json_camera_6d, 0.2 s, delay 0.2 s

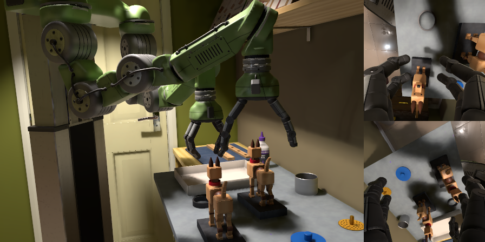R 169 41 746, 5 99 16, -97 1 23, 126, tips 18 -74 147, 18 74 147, -18 74 147, -18 -74 147. L 73 90 963, 4 99 12, 97 -7 23, 50, tips 18 33 146, 18 -33 146, -18 -33 147, -18 33 146. Base. Camera 436, -5 -99 -16
{"right": {"position": [0.169, 0.041, 0.746], "rotation": [-0.223, 0.163, -0.961, -0.974, 0.011, 0.228], "gripper": 0.126, "thumb": [0.018, -0.074, 0.147], "index": [0.018, 0.074, 0.147], "middle": [-0.018, 0.074, 0.147], "ring": [-0.018, -0.074, 0.147]}, "left": {"position": [0.073, 0.090, 0.963], "rotation": [-0.235, -0.102, 0.967, 0.971, -0.067, 0.228], "gripper": 0.050, "thumb": [0.018, 0.033, 0.146], "index": [0.018, -0.033, 0.146], "middle": [-0.018, -0.033, 0.147], "ring": [-0.018, 0.033, 0.146]}, "base": [0.000, 0.000, 0.000]}

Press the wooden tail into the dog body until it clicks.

{"right": {"position": [0.170, 0.041, 0.746], "rotation": [-0.223, 0.162, -0.961, -0.974, 0.011, 0.228], "gripper": 0.126, "thumb": [0.018, -0.074, 0.147], "index": [0.018, 0.074, 0.147], "middle": [-0.018, 0.074, 0.147], "ring": [-0.018, -0.074, 0.147]}, "left": {"position": [0.061, 0.105, 0.967], "rotation": [-0.236, -0.111, 0.965, 0.971, -0.068, 0.229], "gripper": 0.050, "thumb": [0.018, 0.033, 0.147], "index": [0.018, -0.033, 0.146], "middle": [-0.018, -0.033, 0.147], "ring": [-0.018, 0.033, 0.147]}, "base": [0.000, 0.000, 0.000]}
